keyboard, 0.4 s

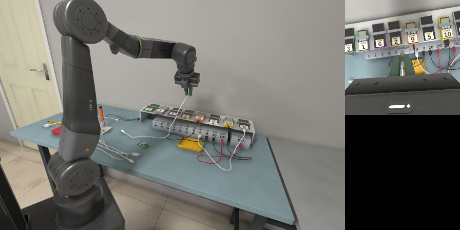R 95 227 814, 20 85 49, 92 0 -38, 10. Base. Camera 505, 2 40 92, 100 -5 0

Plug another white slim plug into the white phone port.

> d87 f97 s21 k5 q2 j2 x10
